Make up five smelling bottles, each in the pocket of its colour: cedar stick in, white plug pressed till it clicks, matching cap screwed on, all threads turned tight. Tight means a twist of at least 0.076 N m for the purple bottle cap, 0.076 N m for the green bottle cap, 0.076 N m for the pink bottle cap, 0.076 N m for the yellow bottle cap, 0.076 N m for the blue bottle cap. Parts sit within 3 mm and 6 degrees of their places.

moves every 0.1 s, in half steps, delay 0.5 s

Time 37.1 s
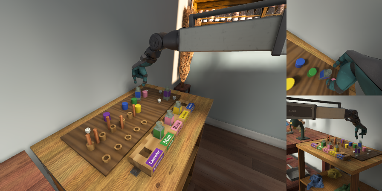C527 R495564413499600500429499570022t515519622i515576623m506536587r492531578l482532570e537512380

R501510502498500501500t500502500i500498500
R501518502t500505500i500495500
R500522500
R500522500t500505500i500495500
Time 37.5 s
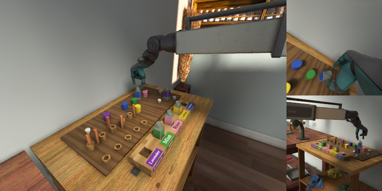C527 R495564413499600501429499571022t515519622i515576623m506536587r492531578l482532570e537512380

R500518500t500505500i500495500
R501512502t500505500i500495500
R501506502t500505500i500495500
Rt500505499i501495499
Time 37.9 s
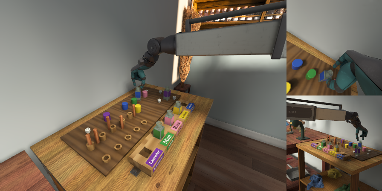C527 R495567413499600500429499571017t515523622i515572623m506536587r492531578l482532570e537515381

Rt500505499i501495499
Rt499505500i500497500
Rt500501499i499502500
Rt500506498i500497500m500499498r500500498l501500499
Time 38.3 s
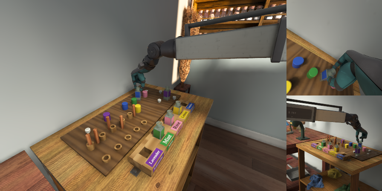C527 R495570413499600500429499571009t515528622i515567623m506536587r492531578l482532570e537517381

Rt502510496i502490498m500498496r500499496l502499496
Rt501511496i502488497m500498496
Rt501513497i502486497m500498496r500499496l502499496
Rt501513496m500498496r500499496l502499496
